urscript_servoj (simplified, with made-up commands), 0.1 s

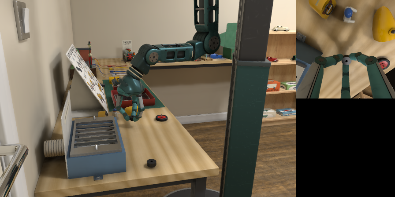R joints -43 -14 104 -9 -52 -166, 298 183 41, -1 0 -100, -85 -52 1, 19, tips 0 -16 152, 17 10 152, -16 9 152. Torso joints 809. Base. Camera 20 1047 401, 23 -92 -30, -97 -24 0
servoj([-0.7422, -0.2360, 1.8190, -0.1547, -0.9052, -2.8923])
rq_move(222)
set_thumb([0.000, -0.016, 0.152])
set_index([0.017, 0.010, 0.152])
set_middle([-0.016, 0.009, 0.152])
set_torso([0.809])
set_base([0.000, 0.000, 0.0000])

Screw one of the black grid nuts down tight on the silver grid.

servoj([-0.7664, -0.1271, 1.8422, -0.1652, -1.0397, -2.8784])
rq_move(247)
set_thumb([0.000, -0.007, 0.148])
set_index([0.005, 0.003, 0.146])
set_middle([-0.006, 0.003, 0.146])
